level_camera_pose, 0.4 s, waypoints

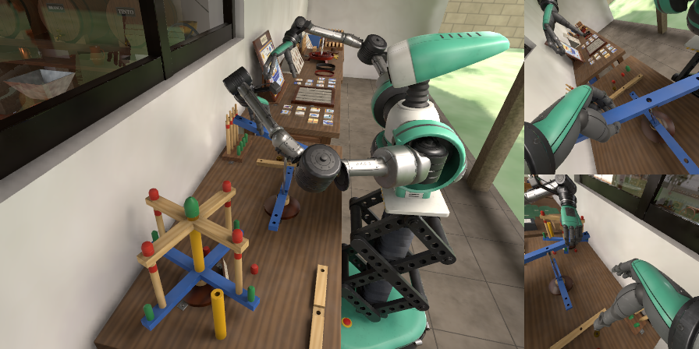R 88 355 1246, 12 91 -39, -90 -7 -43, 96, tips 15 -12 123, 21 106 124, 4 106 125, -13 107 122, -28 104 102. L 15 443 929, 14 99 -1, -33 4 -94, 24, tips 15 -30 123, 20 -69 125, 4 -69 125, -12 -69 122, -27 -67 109. Base. Camera 774, 1 56 83, 100 -2 0
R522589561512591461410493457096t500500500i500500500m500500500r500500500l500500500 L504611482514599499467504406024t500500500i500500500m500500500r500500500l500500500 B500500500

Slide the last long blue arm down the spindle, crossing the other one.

L504612484513599499475503403009t500475491i500515496m500506498r500502500l500501500
